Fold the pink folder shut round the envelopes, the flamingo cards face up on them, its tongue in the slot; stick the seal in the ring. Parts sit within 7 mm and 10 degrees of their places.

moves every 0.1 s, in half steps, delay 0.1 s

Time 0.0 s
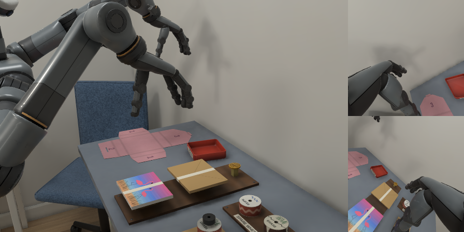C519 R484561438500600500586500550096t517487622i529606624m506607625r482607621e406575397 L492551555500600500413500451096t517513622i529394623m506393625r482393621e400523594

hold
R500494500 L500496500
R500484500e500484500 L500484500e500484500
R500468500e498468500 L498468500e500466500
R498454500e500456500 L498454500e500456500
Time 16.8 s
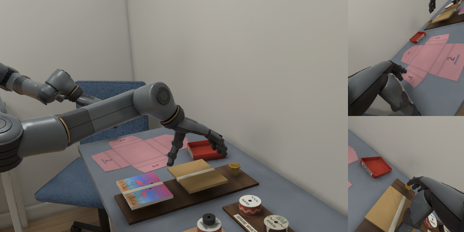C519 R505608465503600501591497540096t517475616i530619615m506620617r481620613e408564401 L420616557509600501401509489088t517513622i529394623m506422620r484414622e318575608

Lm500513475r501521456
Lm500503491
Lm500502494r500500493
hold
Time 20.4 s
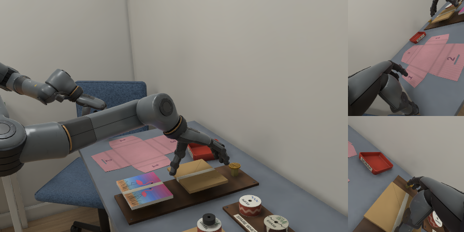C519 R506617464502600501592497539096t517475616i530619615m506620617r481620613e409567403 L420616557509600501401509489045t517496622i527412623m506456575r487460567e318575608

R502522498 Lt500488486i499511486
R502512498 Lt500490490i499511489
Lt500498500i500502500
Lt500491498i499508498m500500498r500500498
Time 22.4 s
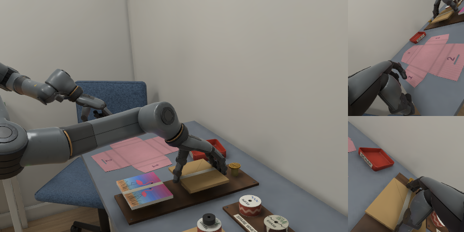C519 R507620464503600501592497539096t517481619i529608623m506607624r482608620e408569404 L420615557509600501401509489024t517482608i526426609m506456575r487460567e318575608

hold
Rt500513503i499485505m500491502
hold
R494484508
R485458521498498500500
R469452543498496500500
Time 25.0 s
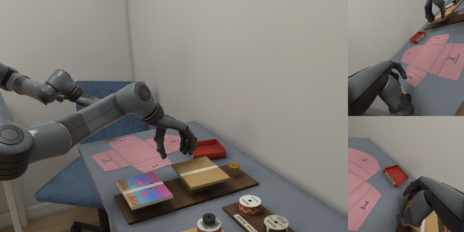C519 R491612485503600500590497544045t517514623i526576625m506574625r484583621e409570405 L420616557509600501401509489024t517482608i526426609m506456575r487460567e318575608

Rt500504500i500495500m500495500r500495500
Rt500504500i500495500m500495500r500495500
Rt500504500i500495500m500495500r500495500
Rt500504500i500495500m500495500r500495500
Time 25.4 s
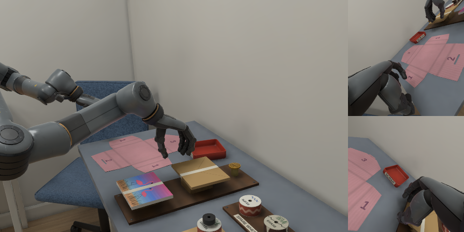C519 R491612485503600500590497544034t517519623i526570625m506568625r485576621e409570405 L420616557509600501401509489024t517482608i526426609m506456575r487460567e318575608

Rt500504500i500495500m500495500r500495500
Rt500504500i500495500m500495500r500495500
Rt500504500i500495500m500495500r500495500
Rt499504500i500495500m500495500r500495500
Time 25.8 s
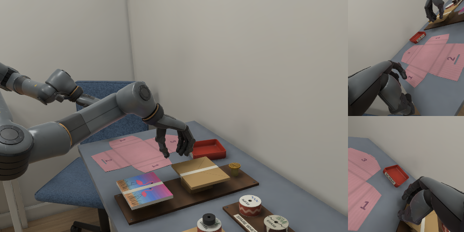C519 R491612485503600500590497544023t517523624i525564625m506562625r485570621e409570405 L420616557509600501401509489024t517482608i526426609m506456575r487460567e318575608

Ri500500501m500501500r500498500
R510498492500502500500t500496500i501512500m500513500r500505500
R521498479500504500500t500489500i502517500m500517500r499511500
R533496467500504500500t500484500i502520499m500520500r499515500
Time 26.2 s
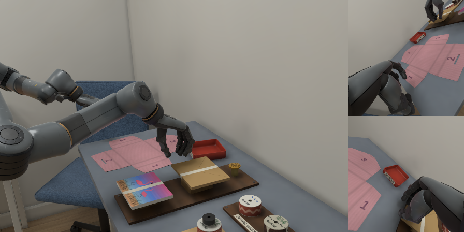C519 R492612484503600500590497543027t517524624i525568625m506567625r485570621e409570405 L420616557509600501401509489024t517482608i526426609m506456575r487460567e318575608

R543496459500506500500t500482500i502518500m500518500r498517500
R545496457500506500500t500482500i502518500m500519500r498517500
R545496457500506500500t500482500i502517500m500519500r498518500
R541498461500506500500t500483498i502516499m500518500r499516500
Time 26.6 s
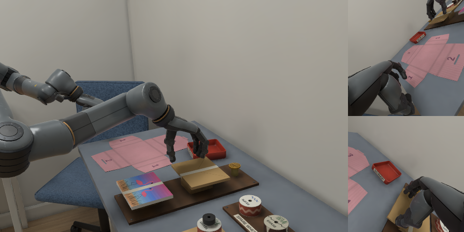C519 R501611476502600501592497539074t517502624i528592625m506591625r483592622e411568405 L420616557509600501401509489024t517482608i526426609m506456575r487460567e318575608

R535496467t500483495i502516495m500517497r499516497
R527496475500504500500t500482492i502516492m500516493r498517493
R519498481t500485493i502514492m500514492r499511494
R512498488r499509494
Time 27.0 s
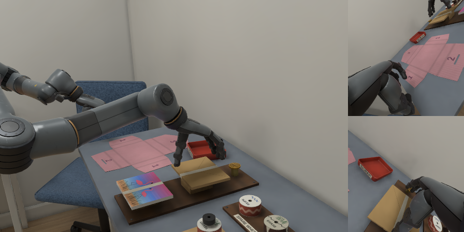C519 R508611469502600501593498536096t516480618i530613619m506613620r481613617e412566405 L420616557509600501401509489024t517482608i526426609m506456575r487460567e318575608

hold
hold
hold
R502524498500502498500r500501500
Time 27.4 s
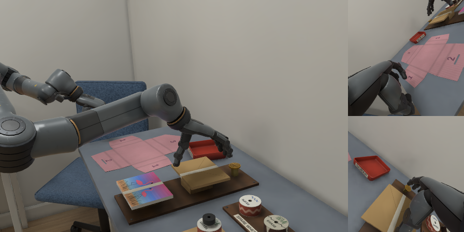C519 R509611468502600501593498536096t517475616i531619615m506620617r481619613e412566405 L420616557509600501401509489024t517482608i526426609m506456575r487460567e318575608

R504546498
R502548498
R502534498
R500518498
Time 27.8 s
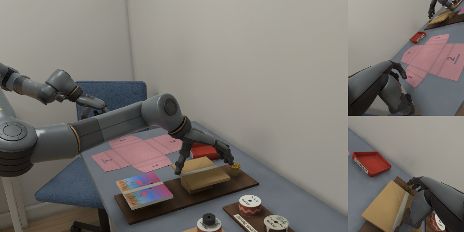C519 R509619467503600501594497535096t517476617i531619615m506620617r481620613e411570407 L420616557509600501401509489024t517482608i526426609m506456575r487460567e318575608

R500504500
hold
hold
Rt500504501i499494504m500496503r501495503
hold
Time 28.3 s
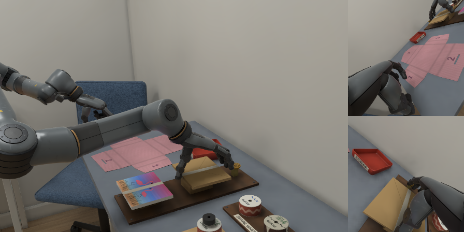C519 R509620467503600501594497535096t517477617i530618616m506619617r481619614e411570407 L420616557509600501401509489024t517482608i526426609m506456575r487460567e318575608

Rt500504501i499494504m500495503r500496503
Rt500504502i499494504m500495503r500496503
Ri499494503m500495503r500496503
Rt500503502i499492504m500496503r501495503
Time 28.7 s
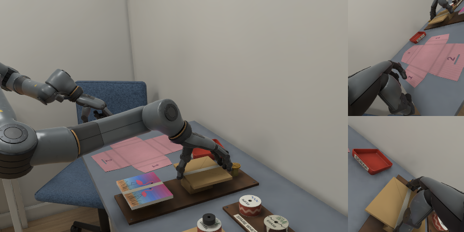C519 R509620467503600501594497535096t517481618i530612621m506613621r481614617e411570407 L420616557509600501401509489024t517482608i526426609m506456575r487460567e318575608

Rt500498499i500497501m500495503r501495503
Rm500495502r501495502
Rt500496498m500495502r501495501
Rm500495501r500495501
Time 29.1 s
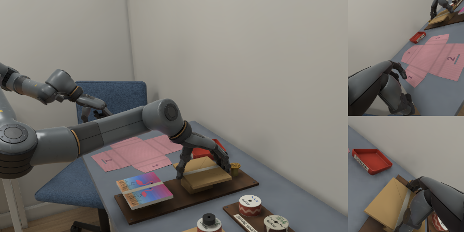C519 R509620467503600501594497535096t517478617i529609622m506607624r482607620e411570407 L420616557509600501401509489024t517482608i526426609m506456575r487460567e318575608

Rt500506502i500498501m500500499r500498501
Rt500514505i500495502m500500499r500499501
Rt500519506i500492503m500498501r500498500
Rt499515504i499490503m500495501r500497501
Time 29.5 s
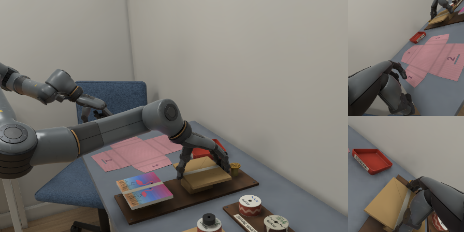C519 R509620467503600501594497535096t517482619i529609622m506609624r482608620e411570407 L420616557509600501401509489024t517482608i526426609m506456575r487460567e318575608

Rt499512503i499488503m500493501r500498501
hold
Ri499488504r500496501
Ri499488504r500495501
hold
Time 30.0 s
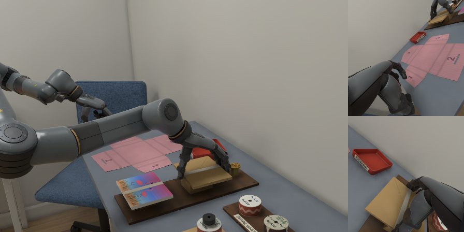C519 R509620467503600501594497535096t517483620i529610622m506609624r482609620e411570407 L420616557509600501401509489024t517482608i526426609m506456575r487460567e318575608

R496486506502498500500
R487460516502496500500t498510503r500496501
R469450537500496498500
R450468560500496498500
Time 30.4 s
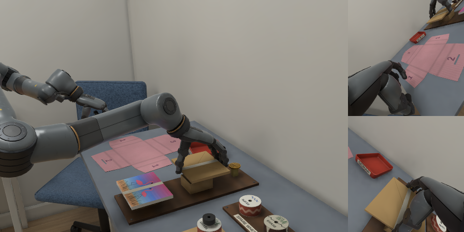C519 R506614471503600501593497537096t516482619i529609622m506608624r482608620e411568406 L420616557509600501401509489024t517482608i526426609m506456575r487460567e318575608

R438488576500494500500e500508506
R437498580500494500500
R437500580500494500500
R435502580500494502500
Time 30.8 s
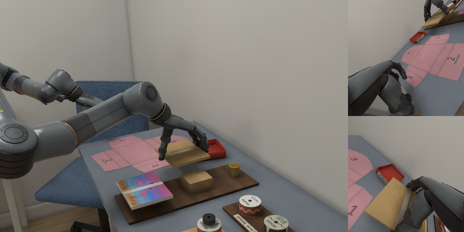C519 R493612488503600501591497541096t516482619i529608622m506608624r482608620e411572408 L420616557509600501401509489024t517482608i526426609m506456575r487460567e318575608

R435500580500494500500
R435502580502494500500
R437502580502494500500
R437502580500494502500t500511502r500497501e517524539
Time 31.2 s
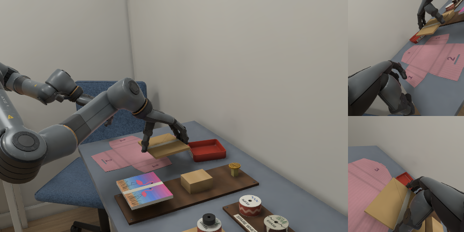C519 R479613505503600502589496545096t516482619i529608622m506608624r482608620e413578414 L420616557509600501401509489024t517482608i526426609m506456575r487460567e318575608

R439502580500494502500e517524543
R439504582e516528550
R441510580502496500500
R442516576500494500500
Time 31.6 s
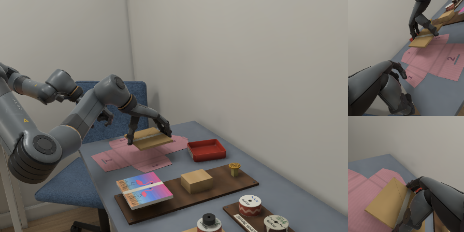C519 R467614520503600501588497547096t517483620i529609622m506609624r482609620e415582422 L420616557509600501401509489024t517482608i526426609m506456575r487460567e318575608

R454524560500494500500t499508502i499487504m500492502r500496501
R475532535
R490528512502496500500
hold
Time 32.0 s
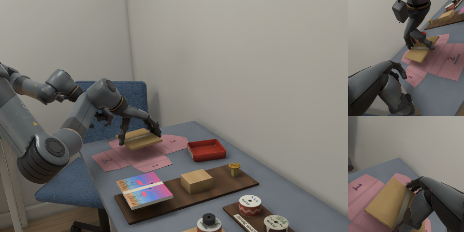C519 R459620531503600502586497550096t517482619i529608622m506608624r482608620e415588431 L420616557509600501401509489024t517482608i526426609m506456575r487460567e318575608

R500502498
hold
R500500500
hold
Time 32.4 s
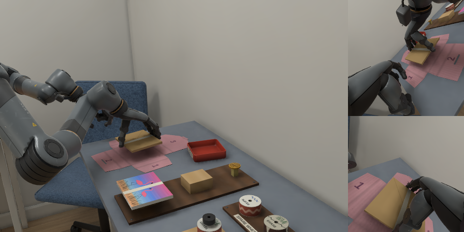C519 R459621531503600502586496551096t517482619i529608622m506608624r482608620e415588431 L420616557509600501401509489024t517482608i526426609m506456575r487460567e318575608

hold
R500516498
R498530498
R498534498
R498526498
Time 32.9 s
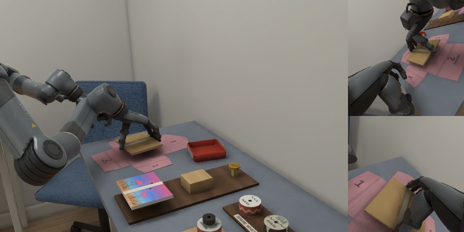C519 R459624531503600502586496551096t517482619i529608622m506608624r482608620e414588430 L420616557509600501401509489024t517482608i526426609m506456575r487460567e318575608

R500520498
R500514500
hold
R498502500498502500500
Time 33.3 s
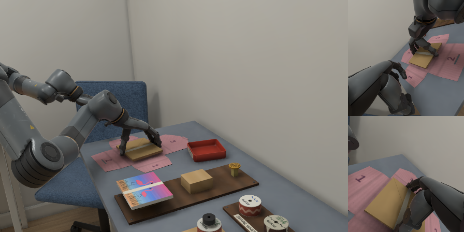C519 R459629531503600502586496551096t517482619i529608622m506608624r482608620e413589430 L420616557509600501401509489024t517482608i526426609m506456575r487460567e318575608

hold
R500500500500500500500
hold
hold
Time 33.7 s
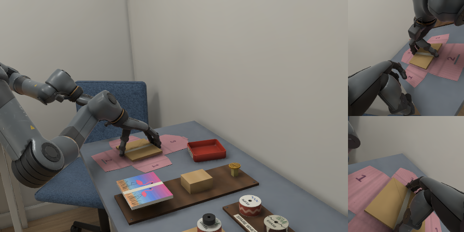C519 R459629531503600502586497550096t517482619i529608622m506608624r482608620e413590430 L420616557509600501401509489024t517482608i526426609m506456575r487460567e318575608

Rt499507502i499491503m500495501r500497501
Rt500502500i500497501m500498500r500499500
Rt500499500i500501500m500501500r500501500
Rt500499499i500501499m500501499r500502499
Rt500499499i500502499m500502499r500502499
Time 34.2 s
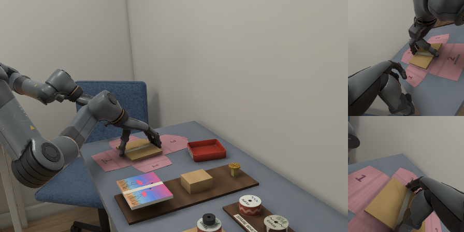C519 R459629531503600502586497550096t517480619i529610622m506609624r482609620e413590430 L420616557509600501401509489024t517482608i526426609m506456575r487460567e318575608

Rt500498498i500502498m500503498r500503498
Rt500495498i501506496m500507496r499506496
Rt500495498i501507495m500509494r499508495
hold
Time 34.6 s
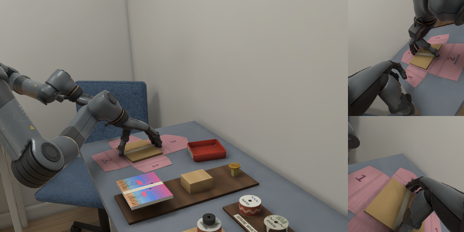C519 R459629531503600502586497550096t517477617i530613619m506614621r481614617e413590430 L420616557509600501401509489024t517482608i526426609m506456575r487460567e318575608

Rm500503498
R500494498
R502466492500502500500e512488494
R501440480
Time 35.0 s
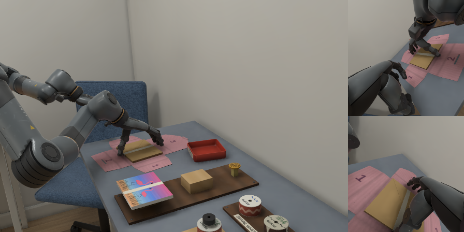C519 R459628530503600501586497550096t517475616i530618616m506619617r481619614e413589430 L420616557509600501401509489024t517482608i526426609m506456575r487460567e318575608

R504436452500504500500
R510448424
R511464406500504500500
R513476400498504500500
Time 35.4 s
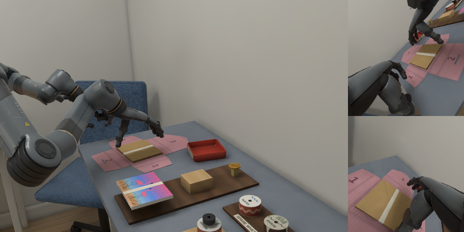C519 R461615518503600502588496548096t517475616i530618616m506619618r481619614e411582417 L420616557509600501401509489024t517482608i526426609m506456575r487460567e318575608

R513482400498504502500
R513482400500504502500
R513482400500504500500
R513482400498504500500
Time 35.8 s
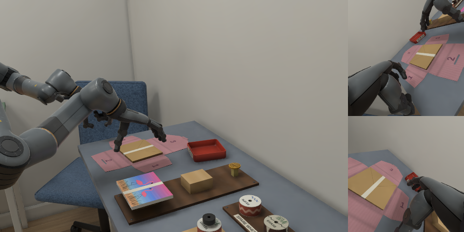C519 R463611496503600502589497546096t517475616i530618616m506619618r481619614e400572401 L420616557509600501401509489024t517482608i526426609m506456575r487460567e318575608

R513486398498504500500
R513490398498504500500
R513496398498504500500
R515498397500504500500
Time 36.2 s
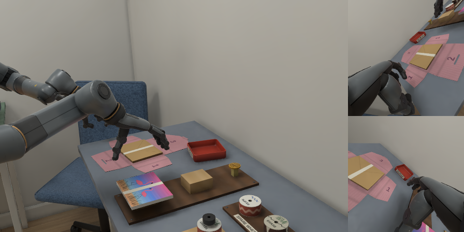C519 R466608477503600501590497544096t517475616i530618616m506619618r481619614e389565393 L420616557509600501401509489024t517482608i526426609m506456575r487460567e318575608

R515500401500504500500
R513500410498504500500
R510502428498504500500
R506502448
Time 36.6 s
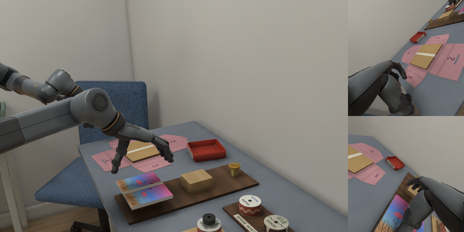C519 R469608454503600501591497541096t517475616i530618616m506619618r481619614e374560388 L420616557509600501401509489024t517482608i526426609m506456575r487460567e318575608

R503500472
hold
hold
hold
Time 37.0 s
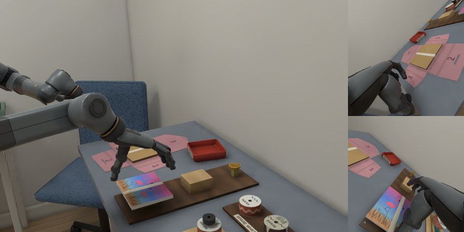C519 R469608449503600501591497540096t517475616i530618616m506619618r481619614e372559387 L420616557509600501401509489024t517482608i526426609m506456575r487460567e318575608

hold
R502522500500502500500
R506542498
R508546498
R506540498
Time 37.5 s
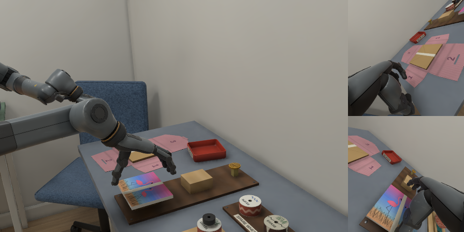C519 R470614449503600501592497539096t517475616i530618616m506619618r481619614e372561389 L420616557509600501401509489024t517482608i526426609m506456575r487460567e318575608

R504532498
R502522498500502500500
R500512500
hold
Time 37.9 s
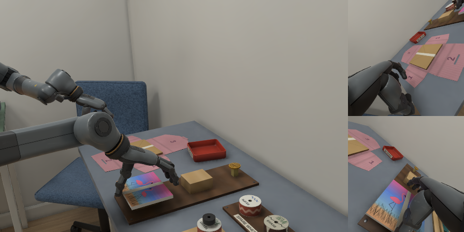C519 R471620448502600501592497539096t517475616i530618616m506619618r481619614e372564390 L420616557509600501401509489024t517482608i526426609m506456575r487460567e318575608

hold
hold
Rt500505502i500496503m500495503r501495503
hold
Rt500505502i499495503m500495503r500495503
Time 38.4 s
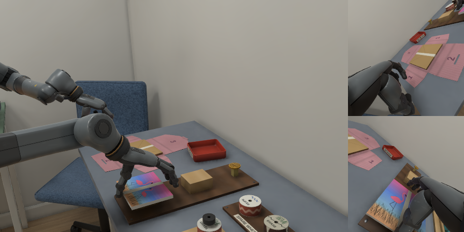C519 R471620448503600501592497539096t517478617i530615618m506615620r481615616e372564390 L420616557509600501401509489024t517482608i526426609m506456575r487460567e318575608

Ri499494503m500495503r500496503
Rt500503501i499495503m500495503r500496503
Rt500502501m500495503r500496503
Rt500503502i500496502m500495502r501494502
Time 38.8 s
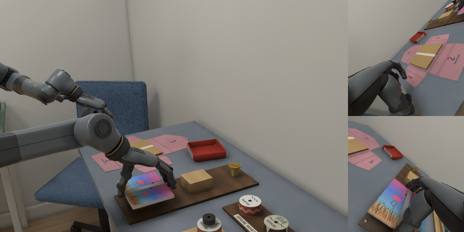C519 R471620448503600501592497539096t517482619i529609622m506609623r482610620e372564390 L420616557509600501401509489024t517482608i526426609m506456575r487460567e318575608

Rt500503502i499495502m500495501r501494501
Rt500505503m500495501r500495501
Rt500500499i500501500m500494501r501494500
Rt500505501i500501500m500499500r500499500
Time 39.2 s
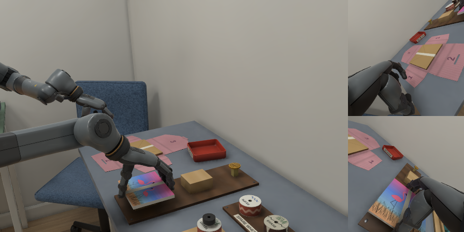C519 R471620448502600501592497539096t517482620i529607623m506605625r482604621e372564390 L420616557509600501401509489024t517482608i526426609m506456575r487460567e318575608

Rt500512503i500496501m500498500r500498501
Rt500518505i500492502m500497500r500497501
Rm500494501
hold
Rt499515503i500493502
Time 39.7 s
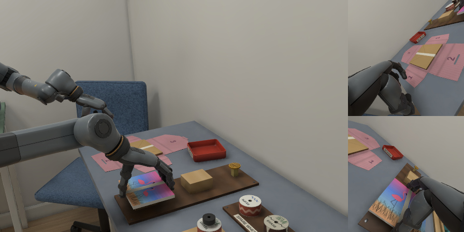C519 R471620448502600501592497539096t518486621i529607623m506606624r482605620e372564390 L420616557509600501401509489024t517482608i526426609m506456575r487460567e318575608

hold
Rt499514503
hold
R500486508500498500500
R497458524
R494450548500496498500e524490497
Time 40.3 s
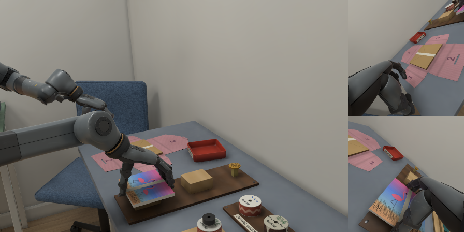C519 R471616450502600501592498540096t518486621i529607622m506606624r482606620e373563389 L420616557509600501401509489024t517482608i526426609m506456575r487460567e318575608

R489468578e538504505
R485486599500496500500t498513503i500491503m500493501r501494502
R485496605500494500500
R485502605
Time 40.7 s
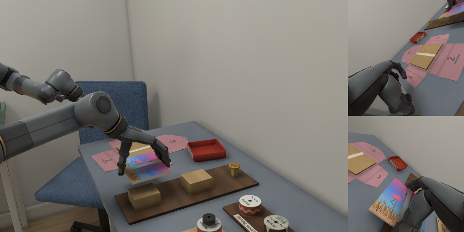C519 R468612470503600501590497543096t517485621i529607623m506606624r482605621e384566392 L420616557509600501401509489024t517482608i526426609m506456575r487460567e318575608

R483502605502496500500i500492502r500496501
R483500605502496500500
R483500605500496500500
R485502605500496500500
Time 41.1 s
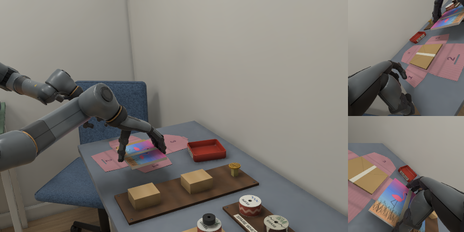C519 R465613492503600501589497545096t517485621i529607623m506606624r482606621e398574401 L420616557509600501401509489024t517482608i526426609m506456575r487460567e318575608

R485504605502494500500
R485504605502494500500
R487506604
R487510600500496500500e547532581
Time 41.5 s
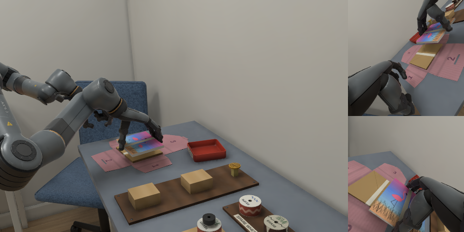C519 R462614512503600501588497547096t517486621i529607622m506606624r482606621e408581413 L420616557509600501401509489024t517482608i526426609m506456575r487460567e318575608

R487518598500494500500e537528579
R490528576e520522563
R495534544502498500500t499512503i500491503r500495501e503516534
R499528516502498500500
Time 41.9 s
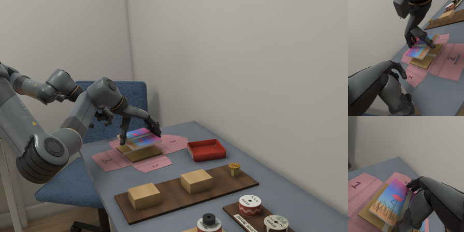C519 R460620531502600500587498550096t517485621i529607622m506606624r482606621e416588431 L420616558509600501401509489024t517482608i526426609m506456575r487460567e318575608

R498514502
hold
hold
hold
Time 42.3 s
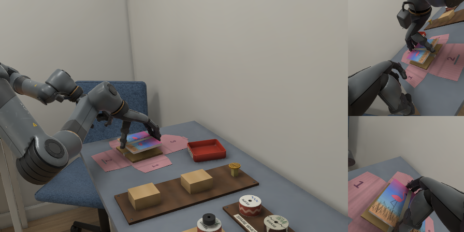C519 R460622531502600501586497550096t516484621i529606623m506605625r482605621e415588431 L420616557509600501401509489024t517482608i526426609m506456575r487460567e318575608

hold
R498512498
R494526498
R494528500
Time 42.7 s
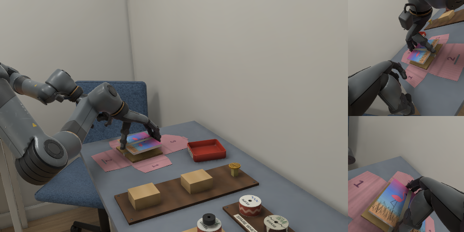C519 R459625531502600501586497550096t516484621i529606623m506605625r482605621e414589431 L420616557509600501401509489024t517482608i526426609m506456575r487460567e318575608

R498520500
R500510500t501513503i500493502r500495501
hold
R498500500
